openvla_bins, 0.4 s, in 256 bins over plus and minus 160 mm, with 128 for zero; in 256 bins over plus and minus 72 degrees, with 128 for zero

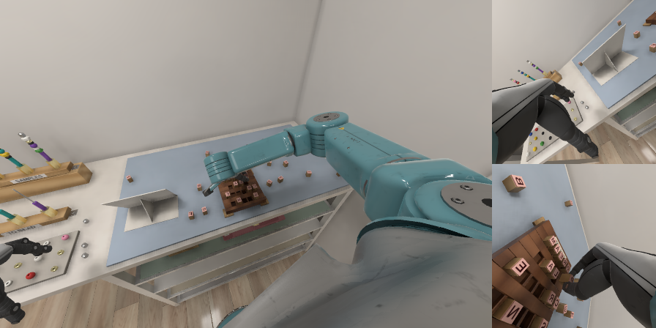R -2 44 634, 52 50 69, -24 -69 68, 5, tips 16 32 124, 16 60 125, 7 45 64. L -421 225 329, 0 71 70, 40 65 -65, 96, tips 15 12 123, 21 -106 124, 4 -106 125. Base. Head -35 45. Camera 552, 0 -71 -71

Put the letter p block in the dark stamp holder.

128 131 130 128 129 129 0 128 128 128 128 128 128 128 128 128 128 128 128 128 128 128 255 128 128 128 128 128 128 128 128 128 128 128 128 128 128
